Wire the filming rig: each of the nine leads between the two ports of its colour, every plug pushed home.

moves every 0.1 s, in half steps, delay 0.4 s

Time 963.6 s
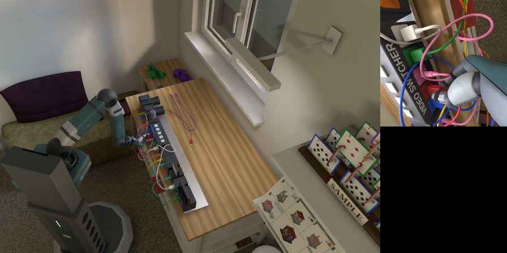C549 R446880563562500578511599491000t519537625i516557625m507545563e407763526

hold
R512498505
hold
R512498505
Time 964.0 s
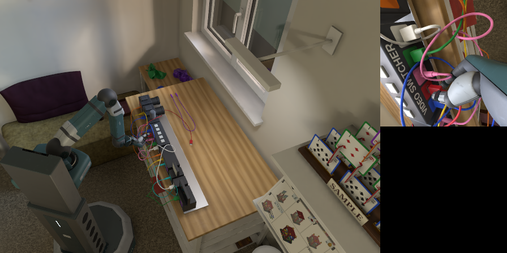C549 R447880563563500578510599492000t518537624i516557625m507545563e407763526

hold
hold
R511498504
R510498505t503517494
hold
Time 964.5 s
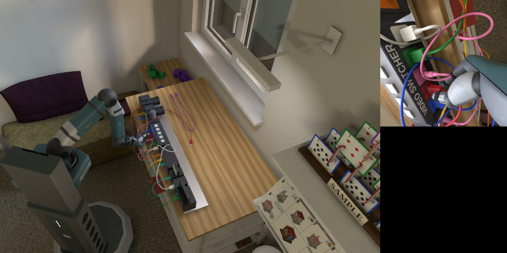C549 R447880563563500578510599492000t518537624i516557625m507545563e408763526

hold
R510498505t501512497i503490497
Rt504524489i504488495
hold
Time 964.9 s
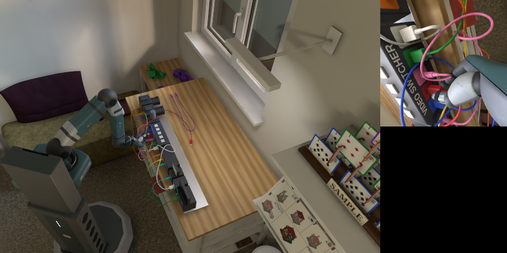C549 R447880563563500578510599492000t518537624i516557625m507545563e408763526

Rt504522490
Rt504517493i500482493
Rt505515494
Rt506515494
hold
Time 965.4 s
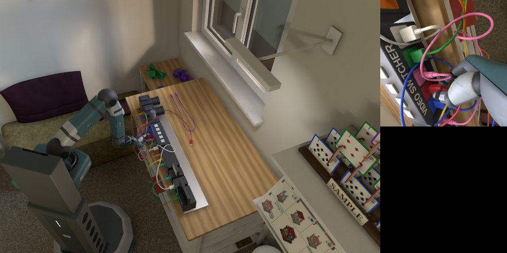C549 R447880563563500578510599492000t518541623i519561626m507545563e408763526

hold
R508496503
R510494505
R508494506
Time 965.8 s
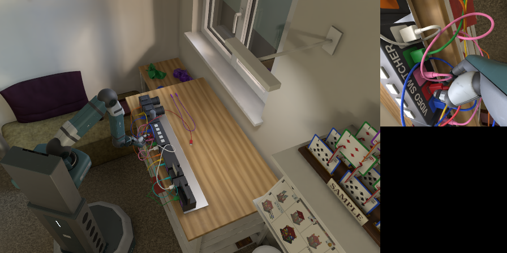C549 R447880563563500578510599492000t518542623i518562626m507545563e408763526

R508492506
R510492505
hold
R511496506
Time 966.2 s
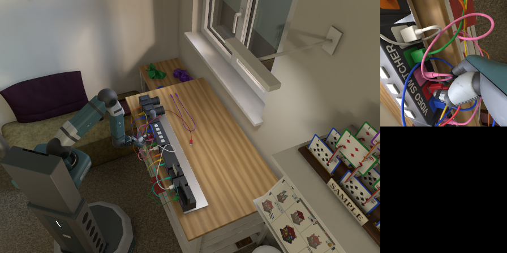C549 R447880563563500578510599492000t518542623i517562626m507545563e408763526

R511496506
hold
hold
R511496506500498497500
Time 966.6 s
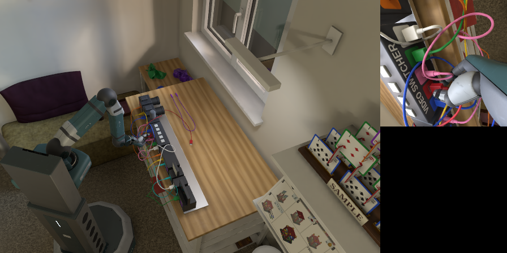C549 R447879563563500578510599492000t519542623i517562626m507545563e407762526

R511496506496496495500
R511496506495496494500
R511496506496496493500
R512496508
